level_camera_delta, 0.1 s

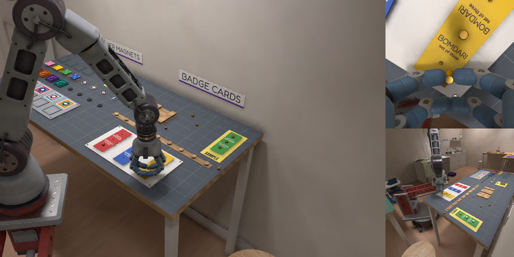R -108 825 894, 1 100 0, 100 -1 0, 6, tips 18 -11 130, 18 11 131, -18 5 129, -18 -5 129. Base. Camera 1657, 3 58 81, 100 -5 0

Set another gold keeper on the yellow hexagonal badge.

R489503503500498501494t500508495i500486492m500489494r500511493 B500500500
